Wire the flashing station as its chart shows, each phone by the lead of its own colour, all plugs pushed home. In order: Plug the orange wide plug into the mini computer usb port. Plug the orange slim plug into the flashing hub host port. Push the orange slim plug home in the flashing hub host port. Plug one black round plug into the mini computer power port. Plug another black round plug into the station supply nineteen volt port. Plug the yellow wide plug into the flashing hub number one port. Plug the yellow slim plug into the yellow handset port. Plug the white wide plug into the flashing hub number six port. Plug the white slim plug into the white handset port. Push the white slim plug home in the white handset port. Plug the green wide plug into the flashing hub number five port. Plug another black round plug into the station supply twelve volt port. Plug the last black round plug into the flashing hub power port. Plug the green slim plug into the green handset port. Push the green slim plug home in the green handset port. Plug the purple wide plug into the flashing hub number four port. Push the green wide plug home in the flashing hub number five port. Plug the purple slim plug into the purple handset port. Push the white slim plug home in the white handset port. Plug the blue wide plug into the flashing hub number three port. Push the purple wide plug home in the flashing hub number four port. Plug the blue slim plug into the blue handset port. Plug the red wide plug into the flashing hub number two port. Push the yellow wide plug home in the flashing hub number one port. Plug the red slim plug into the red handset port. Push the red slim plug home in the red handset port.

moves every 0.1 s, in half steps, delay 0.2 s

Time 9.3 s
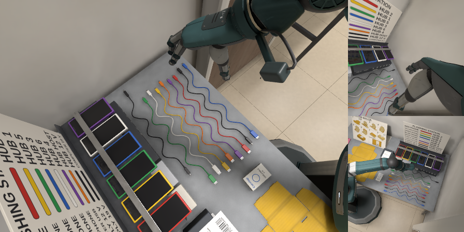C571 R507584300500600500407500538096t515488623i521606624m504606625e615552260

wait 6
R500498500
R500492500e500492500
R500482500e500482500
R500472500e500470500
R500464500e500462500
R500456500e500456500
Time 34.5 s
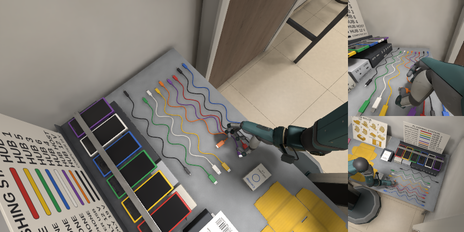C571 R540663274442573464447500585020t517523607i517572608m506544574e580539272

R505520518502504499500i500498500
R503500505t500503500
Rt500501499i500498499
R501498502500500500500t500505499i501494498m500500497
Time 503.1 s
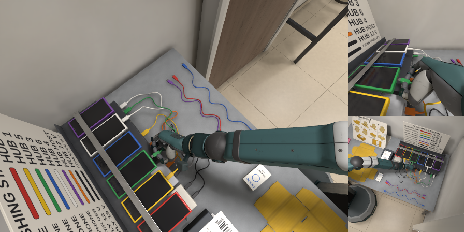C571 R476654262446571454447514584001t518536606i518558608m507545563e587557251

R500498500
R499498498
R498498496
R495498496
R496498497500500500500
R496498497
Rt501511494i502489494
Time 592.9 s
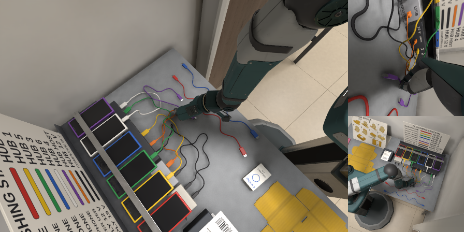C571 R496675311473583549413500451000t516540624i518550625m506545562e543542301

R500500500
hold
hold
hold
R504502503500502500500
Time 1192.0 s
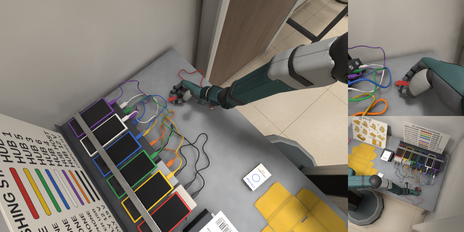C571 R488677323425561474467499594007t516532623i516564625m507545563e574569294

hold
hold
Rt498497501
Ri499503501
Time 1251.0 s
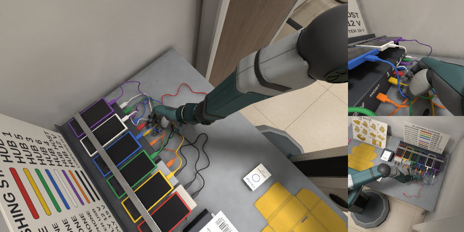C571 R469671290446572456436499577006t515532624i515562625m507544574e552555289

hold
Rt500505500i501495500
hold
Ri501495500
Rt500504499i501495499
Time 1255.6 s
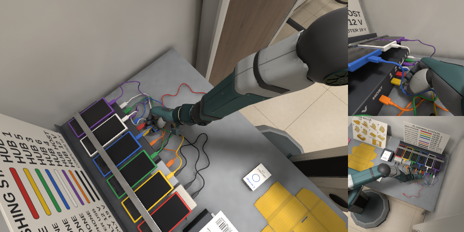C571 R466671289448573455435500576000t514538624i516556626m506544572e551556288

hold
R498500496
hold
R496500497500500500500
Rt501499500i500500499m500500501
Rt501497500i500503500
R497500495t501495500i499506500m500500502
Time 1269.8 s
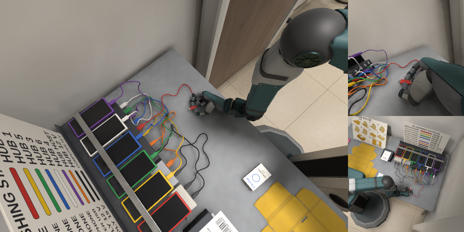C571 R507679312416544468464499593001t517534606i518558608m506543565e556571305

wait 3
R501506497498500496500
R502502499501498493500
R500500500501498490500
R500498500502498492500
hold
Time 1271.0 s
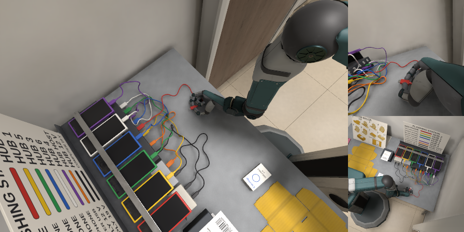C571 R507679313419550468463500593002t517534606i518558608m507544566e556568305

hold
hold
R499500498
hold
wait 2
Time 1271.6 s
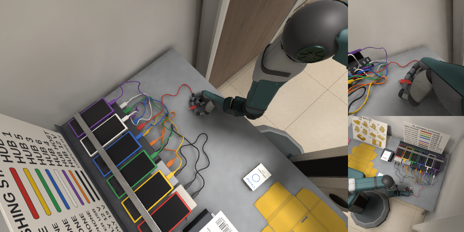C571 R507679312419549468463500593002t517534606i518558608m507544568e556568305

Rt501504498i501496498
Rt501507497i501493497m500500499
Rt501509496i502491496m500500497
hold
Rm500500497
Rm500501498
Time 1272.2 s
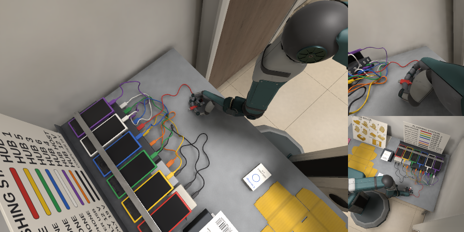C571 R507679312419549468463500593001t517534606i519558608m507544566e556568305

Rm500501498
R500492500
R500482500499500498500
R500474500501498497500
R503470496503498494500
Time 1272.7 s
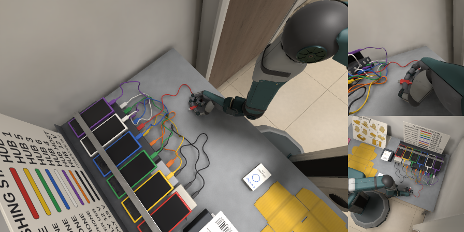C571 R507679312419549468463500593002t517534606i519557608m507545563e556567305

R502464492504496491500
R501458490505494488500
R502454487506492485500
R503456489506492485500
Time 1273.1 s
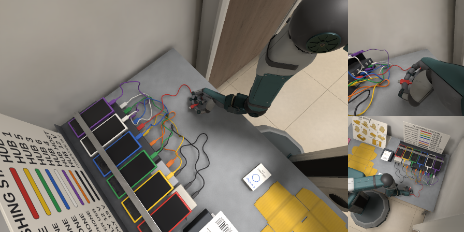C571 R507672312422553467461500592002t517534606i519558608m507545563e555559305

R502472492504494491500
hold
R499500498
hold
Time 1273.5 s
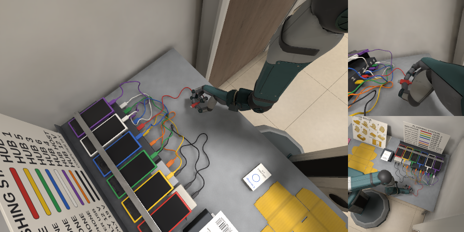C571 R508665310428561466457500590002t517534606i519558608m507545563e556547304

hold
hold
hold
R491482491500496500500
R480462481502494499500
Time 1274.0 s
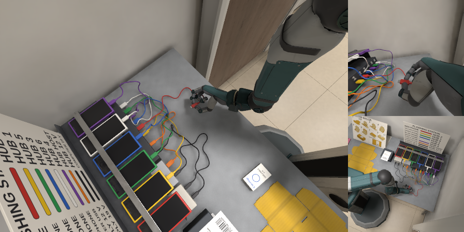C571 R508665309429561466457500590002t517534606i519558608m507545563e556547304

R475452475502492499500
R475454475502492499500
R475454475501492497500
R476456477501492497500
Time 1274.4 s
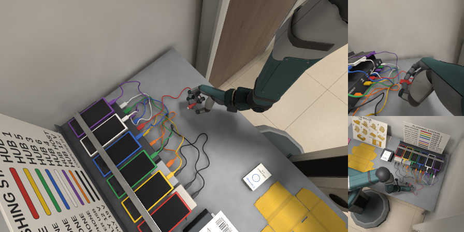C571 R505659306430562464454499589002t517534606i519558608m507545563e557541301

R484472484
hold
hold
hold
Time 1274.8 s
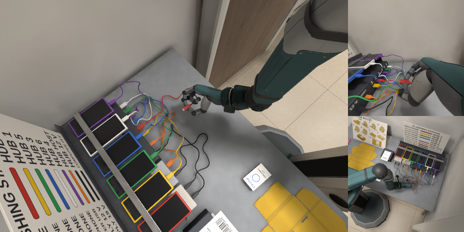C571 R501651302433563461450499586002t517534606i519558608m507545563e558532297

hold
B496500500
B486500500
R502498499 B472500501
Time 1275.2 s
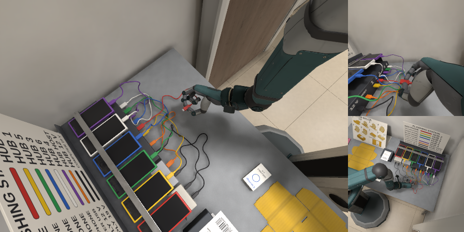C571 R500651302433563461450499586002t517534606i519558608m507545563e558532297

R504496495501500502500 B458500501
B447500502
B439500502
B435500502
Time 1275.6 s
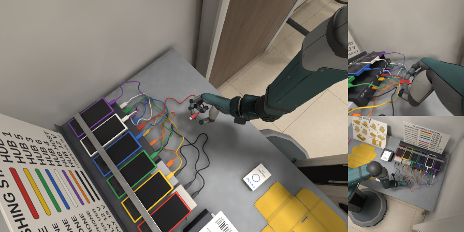C571 R509651292433563461450499586002t517534606i519558608m507545563e565532289

B436500501
B440500501
B448500501
B458500501
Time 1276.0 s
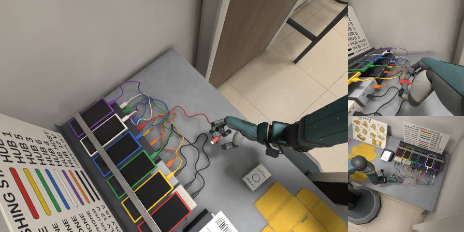C571 R526650271433563461449499586002t517535606i519558608m507545563e581532269

B471500501
B486500501
hold
R497502504
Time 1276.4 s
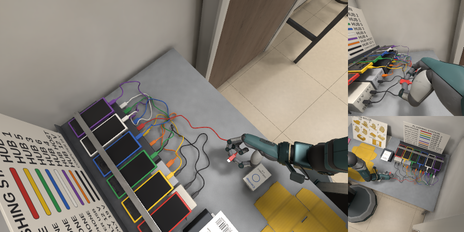C571 R536650259433563461449499586002t517535606i519558608m507545563e592532255

hold
hold
hold
hold
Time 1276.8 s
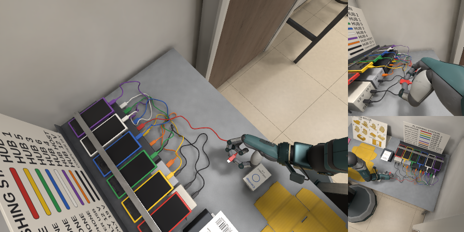C571 R535651259433563461449499586002t517535606i519558608m507545563e593532255

R473500480500494500500
R448500460500490500500
R433500448500488500500
R433500448500488500500t502511495i501490494
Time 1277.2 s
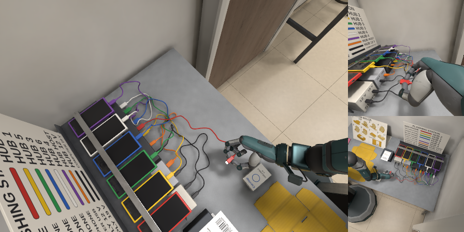C571 R532650257434563459447499585002t517535606i519558608m507545563e593533254

R434500450500488500500t502513493i502488492
R435500452500488500500t502515492i502486491
R434500450499490498500t502517491i503485490
R437500452499490498500t502518489i502483488
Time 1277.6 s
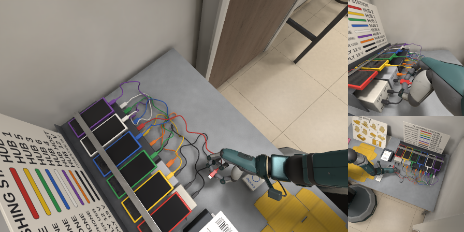C571 R520651247437563454441499580002t517535606i519558608m507545563e591535247

R452500462500492500500t503519489i503482488
R470502475
R480502484500496500500
R482502485t502515491i503485490m500500499
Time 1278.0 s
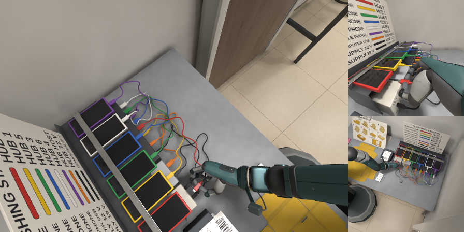C571 R507651237441563450435499576001t517535606i519558608m507545563e589538241

R482502485500496500500t501511494i502489493m500500498
R482502485t501509496i502491495m500500499
hold
R496500497
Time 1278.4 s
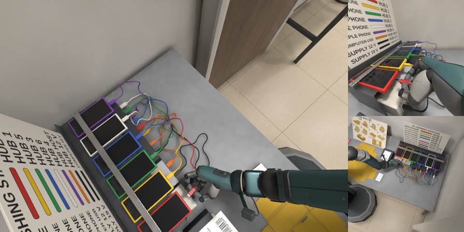C571 R503652234442563449433500575001t518535606i518558608m507545562e588540240

hold
hold
hold
hold
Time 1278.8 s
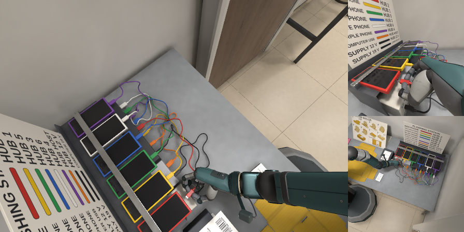C571 R502652233442563448433500574001t518535607i519558608m507545562e588540239

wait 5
R499500498
R497500495
R496500493500498500500
R496500493
hold
hold
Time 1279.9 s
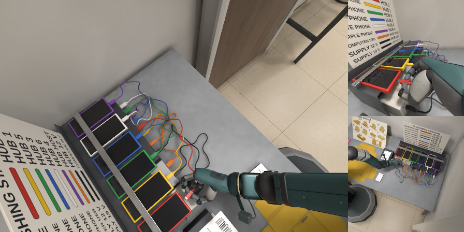C571 R502652232442563448433500574001t518535607i519558608m507545562e588541238

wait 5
R499500498
R496500497
R496500497
R496498497
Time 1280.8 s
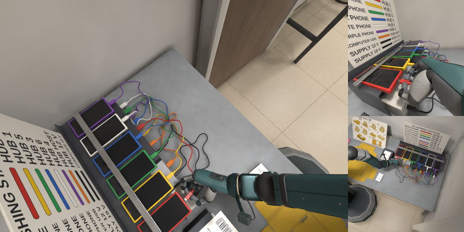C571 R501652231443563448432500574001t518535607i519558608m507545562e588541238

R496498497t500510495i501490494m500500501
R495498496t501512494i502489493
Rt501514492i502487491
R496500497501500502500t502515491i503485490
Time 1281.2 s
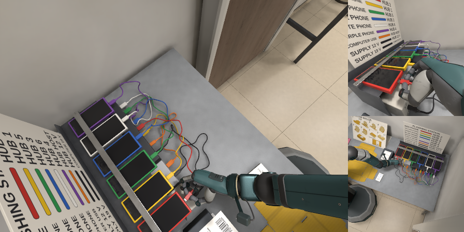C571 R501652231443563447432500574001t517535606i518558608m507545562e588541238

Rt503516490i501484489
R499500498t504518489i500483488
R500500500
Rt504519489
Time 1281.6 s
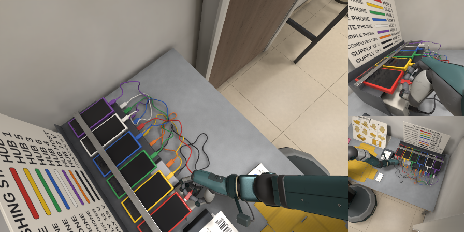C571 R500652231442563447432499573001t516535606i519558608m507545563e588542238

Rt504517490i504484489
Rt504519489i504482488
hold
hold
R497500499
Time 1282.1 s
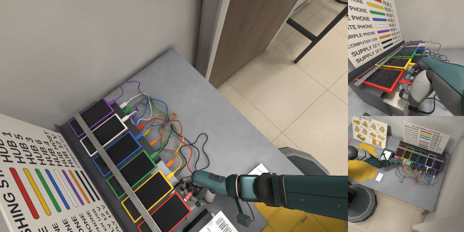C571 R500652231443563447432499573001t516535606i518558608m507545563e588541238

R496500497
hold
R495498496500498500500
R494498494
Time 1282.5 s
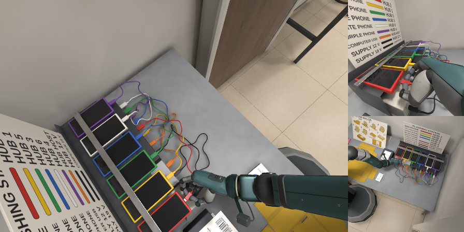C571 R500652231443563447432499573001t516535606i518558608m507545563e588542238

hold
R496498493
hold
R494498494
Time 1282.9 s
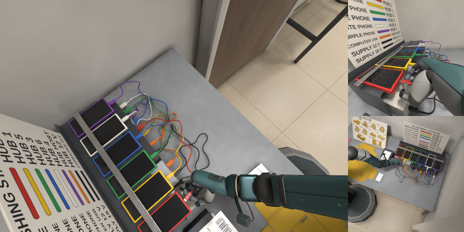C571 R500652230443563447432499573001t516535606i518558608m507545563e588542238

R494498494
hold
hold
hold
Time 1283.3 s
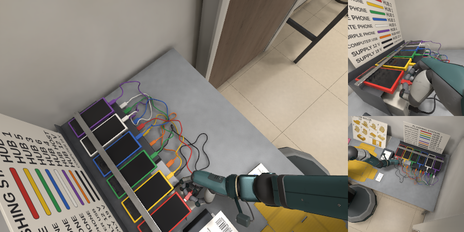C571 R500652230443563447432500573001t516535606i518558608m507545563e588542238

hold
R497498499
R499500503502500499500
R501500506
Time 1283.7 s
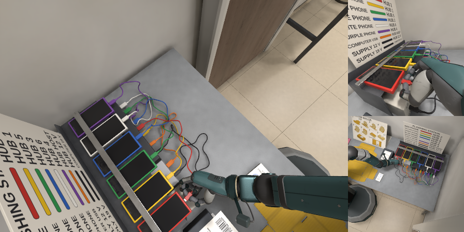C571 R500652230443563447432499573001t515535606i518558608m507545563e588542237

R504500507500502500500
Rt504517490i503483488
Rt504513493i503487491m500500499
Rt503509496i502491495
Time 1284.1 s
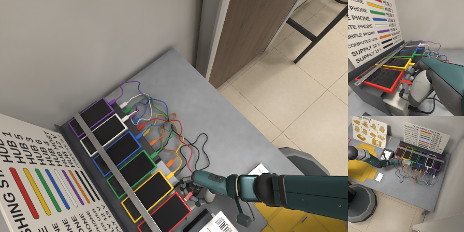C571 R501652231443563447432499573001t516535606i519558609m507545563e588541238

Ri501491495
Rt502509496
hold
hold
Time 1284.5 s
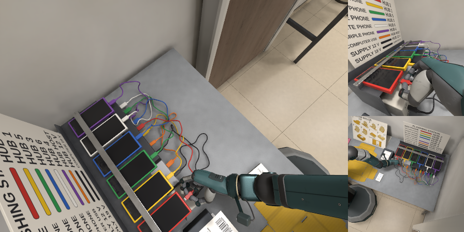C571 R501652231443563448432499573001t517535606i519558608m507545562e588541238

hold
hold
hold
hold
R502500499
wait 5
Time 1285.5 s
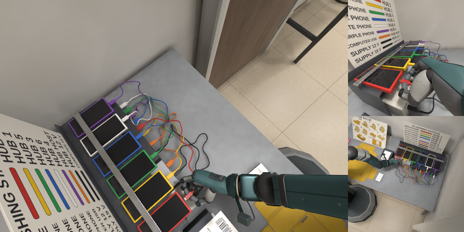C571 R501652231443563448432499573002t518535606i518558608m507545562e588541238

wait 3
R502498499
hold
hold
R502500499500500500500
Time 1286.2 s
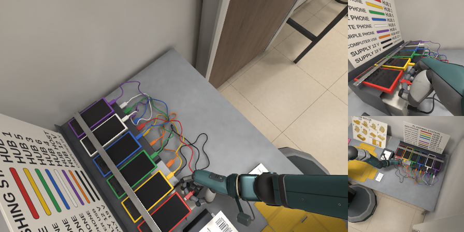C571 R501652231443563447432499573002t518535606i518558608m507545562e588541238

hold
hold
hold
Rt500509495m500500501
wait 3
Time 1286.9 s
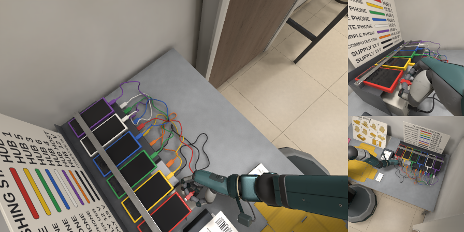C571 R501652231443563447432499573002t517535606i518558608m507545562e588541238

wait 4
R501500502
R499500503
hold
R498500501
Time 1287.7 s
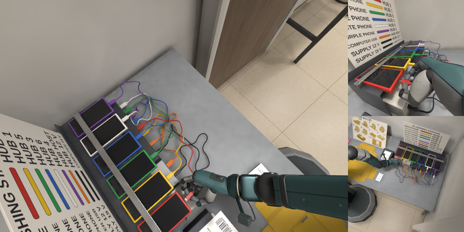C571 R501652231443563447432499573002t517535606i518558608m507545563e588541238

R497500499
hold
R496498497
hold
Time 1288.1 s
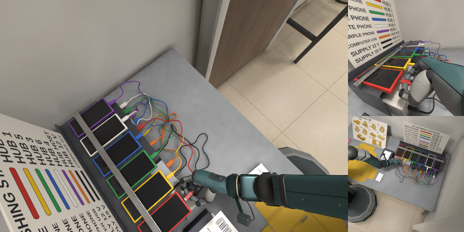C571 R501652231443563447432499573002t517535606i518558608m507545563e588541238

R496498497
Rt501511495i502489494
Rt502513493i503488492
Rt503515492i503486491
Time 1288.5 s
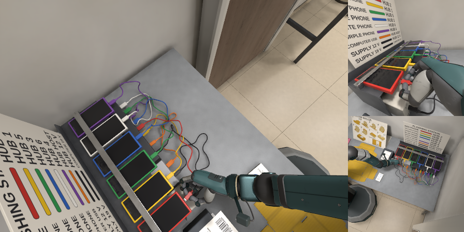C571 R500652231443563447432500573002t516535606i518558608m507545563e588541238

R499500498t503516491i503484490
Rt503517490i501483489
Rt504518489i502482488
hold
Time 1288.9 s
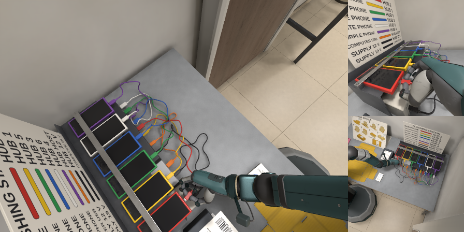C571 R500652230443563447432500573001t516535606i519558608m507545563e588541238

Rt504517490i503483489
Ri503483488
Rt504518489i503482487
hold
